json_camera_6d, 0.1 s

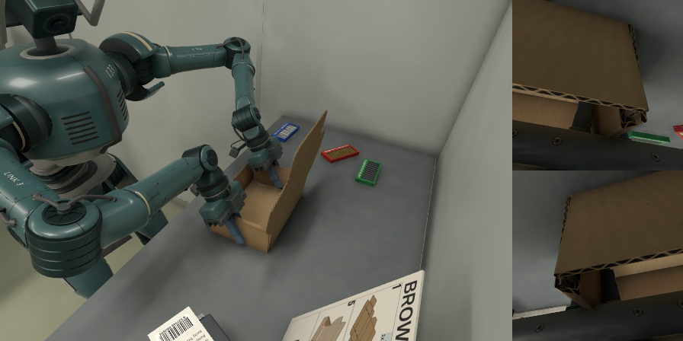R -34 155 742, 41 84 35, 45 -52 72, 9. L 69 32 904, 46 82 35, 44 -55 71, 14. Base. Camera 596, 3 -80 -60
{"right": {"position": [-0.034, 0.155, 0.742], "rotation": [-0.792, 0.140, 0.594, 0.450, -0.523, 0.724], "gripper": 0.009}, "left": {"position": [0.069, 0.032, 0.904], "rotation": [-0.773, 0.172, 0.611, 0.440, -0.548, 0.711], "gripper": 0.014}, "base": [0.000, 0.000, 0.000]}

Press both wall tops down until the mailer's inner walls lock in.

{"right": {"position": [-0.034, 0.162, 0.745], "rotation": [-0.779, 0.175, 0.602, 0.454, -0.505, 0.734], "gripper": 0.000}, "left": {"position": [0.071, 0.032, 0.906], "rotation": [-0.764, 0.168, 0.622, 0.441, -0.568, 0.695], "gripper": 0.007}, "base": [0.000, 0.000, 0.000]}
